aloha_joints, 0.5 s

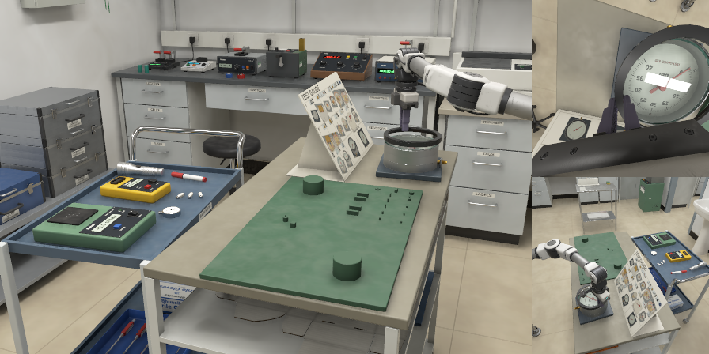R joints 0 102 91 62 79 95 91, 789 -333 123, -1 1 -100, -45 89 1, 12. Torso joints 612. Base. Camera 549 1543 632, 34 -87 -35, -93 -36 -2
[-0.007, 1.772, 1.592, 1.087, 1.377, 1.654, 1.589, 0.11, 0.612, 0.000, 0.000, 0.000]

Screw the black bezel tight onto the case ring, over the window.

[-0.006, 1.767, 1.596, 1.083, 1.381, 1.649, 1.585, 0.00, 0.612, 0.000, 0.000, 0.000]
